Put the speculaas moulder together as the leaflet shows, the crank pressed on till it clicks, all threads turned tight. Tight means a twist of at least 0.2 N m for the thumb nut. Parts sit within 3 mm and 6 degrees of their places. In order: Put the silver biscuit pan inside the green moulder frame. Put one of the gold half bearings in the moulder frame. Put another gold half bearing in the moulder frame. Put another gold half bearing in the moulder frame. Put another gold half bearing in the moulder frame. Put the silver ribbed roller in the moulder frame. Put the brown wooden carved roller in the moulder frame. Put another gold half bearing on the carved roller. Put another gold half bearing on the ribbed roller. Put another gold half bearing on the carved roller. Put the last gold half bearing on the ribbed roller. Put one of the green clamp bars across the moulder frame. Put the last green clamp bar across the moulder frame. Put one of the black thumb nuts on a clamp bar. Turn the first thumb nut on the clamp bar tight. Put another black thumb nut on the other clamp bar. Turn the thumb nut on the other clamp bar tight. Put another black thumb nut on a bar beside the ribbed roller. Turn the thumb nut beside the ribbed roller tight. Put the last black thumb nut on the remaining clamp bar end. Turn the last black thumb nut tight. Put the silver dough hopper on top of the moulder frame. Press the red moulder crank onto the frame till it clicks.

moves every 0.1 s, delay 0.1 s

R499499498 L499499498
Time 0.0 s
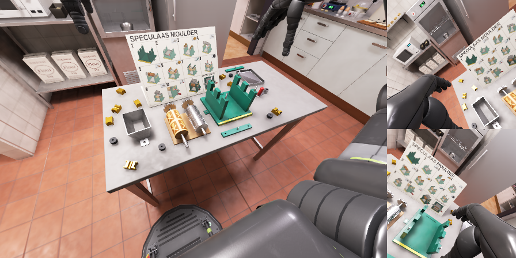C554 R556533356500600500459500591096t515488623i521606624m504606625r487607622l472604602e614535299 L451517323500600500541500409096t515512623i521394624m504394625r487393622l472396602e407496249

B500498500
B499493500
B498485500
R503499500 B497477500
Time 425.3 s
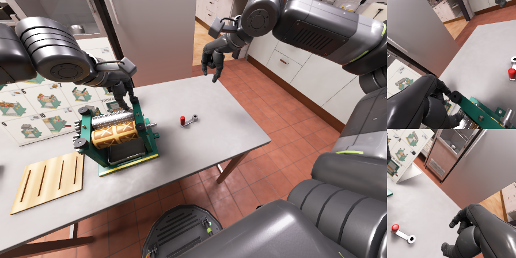C554 R517562357500600499445501583021t515522624i515572625m506544574r490540566l479539559e604525308 L450576332500600500497500400021t514477624i514425626m506457574r490460566l479461559e394513251

L516500521i502508499
L490500522i501506500
L472499512i500502500
L472499491
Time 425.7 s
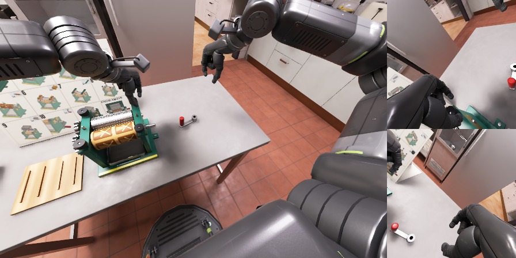C554 R517563357500600499445500583021t515522624i515572625m506544574r490540566l479539559e602525307 L452576338501600499497499400023t520481625i515429625m506457574r490460566l479461559e398514256

L484499476t493494499e485496481
L509499475t496495499e498491491
L527498486t499499500e512491506
L527499507i500501500e518497517
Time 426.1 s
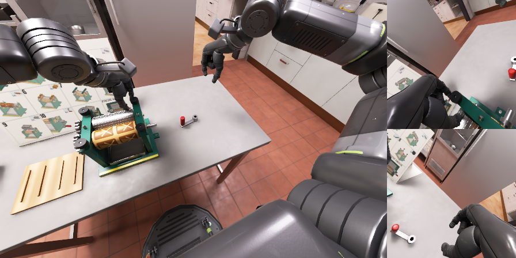C554 R517562357500600499445501583021t515522624i515572625m506544574r490540566l479539559e604525308 L450576332500600500498500400021t514477624i514425626m506457574r490460566l479461559e394513251

L516499521i502508499e517504520
L490499522i501506499e504507509
L472500511i500502500
L472499491
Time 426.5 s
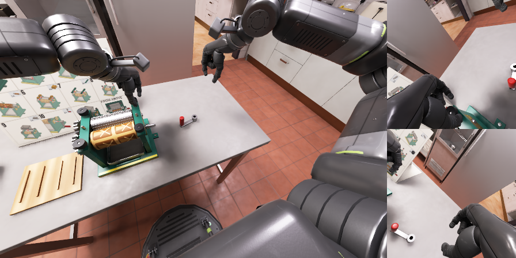C554 R517562357500600499445500583021t515522624i515572625m506544574r490540566l479539559e602525307 L452576338501600499497499400023t519481625i515429625m506457574r490460566l479461559e398513256

L484499476t495493499
L510499475
L527499486t500499500
L527499507i500501500
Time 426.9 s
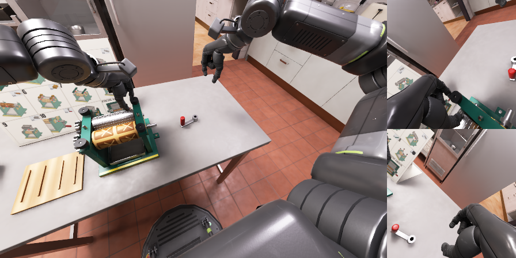C554 R517562357500600499445501583021t515522624i515572625m506544574r490540566l479539559e604525308 L450576332500600500498500400021t515477624i514425626m506457574r490460566l479461559e394514251

L516500521i502509499e518501519
L490499522
L472499511i500502500
L472499491
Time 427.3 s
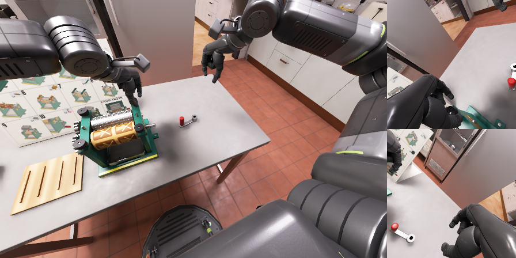C554 R517563357500600499445500583021t515522624i515572625m506544574r490540566l479539559e602525307 L452576338501600499497499400023t520481625i515430625m506457574r490460566l479461559e398514256

L484500476t494493499i500499500
L509500475t497496499
L527498486t500499500e512489505
L527498507i500502500
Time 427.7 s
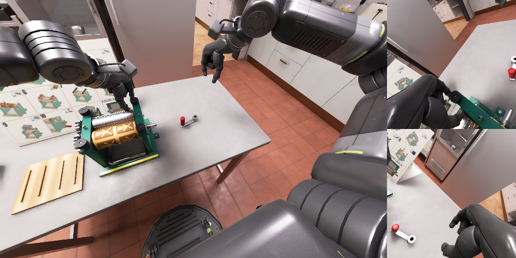C554 R517562357500600499445501583021t515522624i515572625m506544574r490540566l479539559e604525308 L450576332500600500498500400021t515477624i514424626m506457574r490460566l479461559e394514251

L517499521i502509499
L491499522
L472499512i500502500
L472499491501495500500
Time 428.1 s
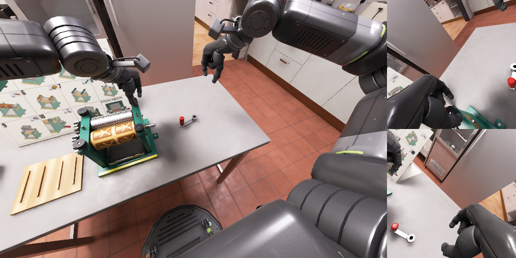C554 R517563357500600499445500583021t515522624i515572625m506544574r490540566l479539559e602525307 L453576338501600499497499400022t520480625i515430625m506457574r490460566l479461559e398514256

L484500475501490500500t491495499i500499500
L511499476500488500500t495495499e507486497
L529498490500488500500t499499499e524484512
L525499511500488501500i500501500
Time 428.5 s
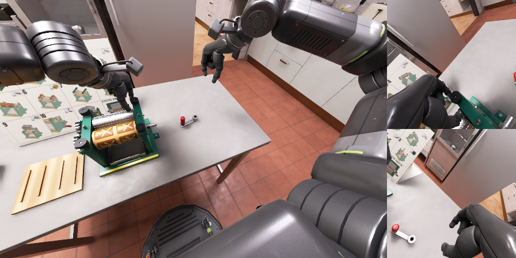C554 R517562357500600499445501583021t515522624i515572625m506544574r490540566l479539559e604525308 L450576332500600500510500401021t514477624i514425625m506457574r490460566l479461559e396512252

L511500524500488500500i502507500
L485499519500488500500i500505500
L469499502500488500500i500502500
L476499483500487500500e492494489
